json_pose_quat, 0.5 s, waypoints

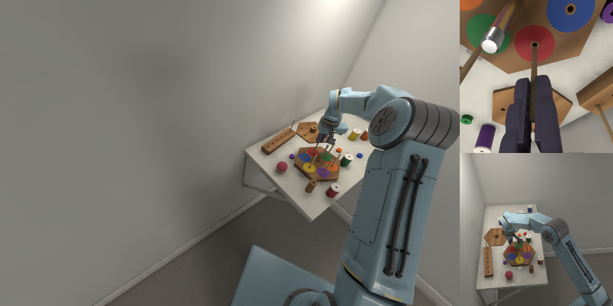R 672 100 107, 1 1 -100, -41 91 0, 4. Base. Camera 10 218 655, 59 28 -76, 43 -90 0
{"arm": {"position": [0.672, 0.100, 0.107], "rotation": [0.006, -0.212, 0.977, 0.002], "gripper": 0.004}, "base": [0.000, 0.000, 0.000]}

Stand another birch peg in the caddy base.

{"arm": {"position": [0.672, 0.101, 0.102], "rotation": [0.008, -0.212, 0.977, 0.001], "gripper": 0.000}}
